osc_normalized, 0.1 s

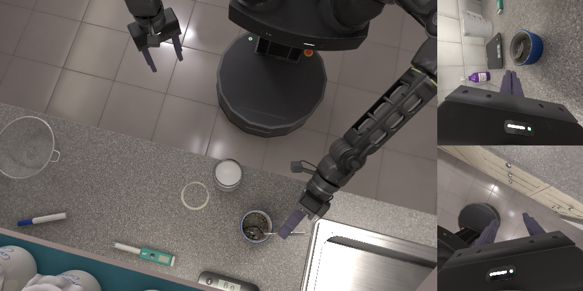R 432 -330 158, 14 11 -98, 65 -76 0, 66. L 787 87 79, 78 -29 -55, -48 27 -83, 2. Camera 799 -90 968, -21 -5 -98, -25 97 0

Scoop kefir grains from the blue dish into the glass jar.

[0.000, 0.000, 0.000, 0.000, 0.000, 0.000, -0.20, -0.002, 0.000, 0.010, 0.013, -0.070, -0.041, 1.00]
